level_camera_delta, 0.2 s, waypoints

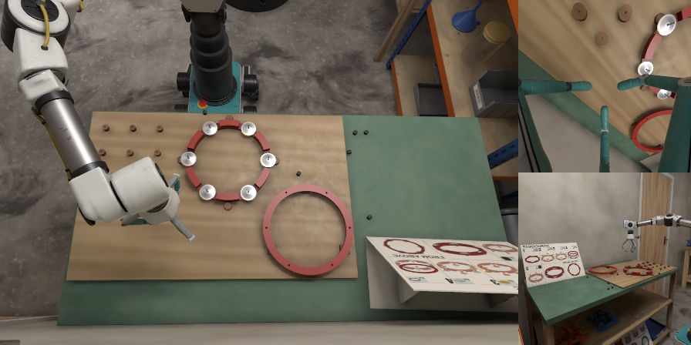R -165 884 184, 0 100 0, 96 0 29, 50, tips 0 -31 171, 27 16 170, -27 16 170. Base. Camera 1020, 5 94 33, 100 -6 0

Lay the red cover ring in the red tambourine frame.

R504500500500500501501t500500500i500500500m500500500 B500543500
